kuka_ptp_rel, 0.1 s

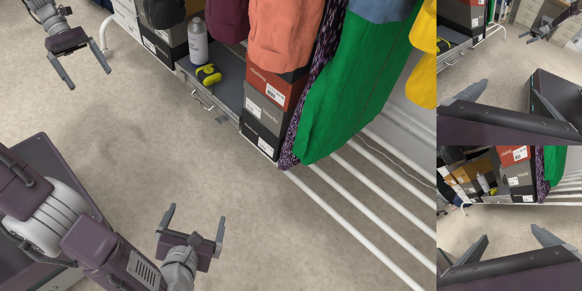R joints 66 130 15 60 76 43, 383 -375 321, 66 58 -48, 60 -79 -13, 110. L joints 30 104 54 51 68 30, 402 165 370, 0 -83 -56, -99 -10 14, 110. Torso joints 374. Camera 187 -707 1112, 37 47 -80, 77 -64 -1

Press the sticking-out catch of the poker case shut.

R: PTP_REL {A1 -0.06, A2 -0.35, A3 0.66, A4 0.12, A5 -0.18, A6 -0.26}
L: PTP_REL {A1 -0.02, A2 -0.16, A3 0.24, A4 0.04, A5 -0.06, A6 -0.06}
SET_torso({t1 -10.0})
